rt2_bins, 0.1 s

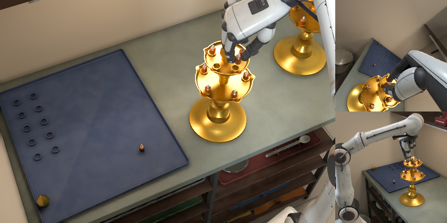R 460 -81 336, 15 -1 -99, 40 91 5, 2, tips 21 48 177, 23 80 178, 9 64 89, -14 61 79, -31 60 72. Base. Camera -40 506 1182, 46 -34 -82, -60 -80 -1

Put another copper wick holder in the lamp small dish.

0 128 129 122 128 128 128 255 128 128 128 128 128 128 128 128 128 128 128 128 128 128 128 128 128 128
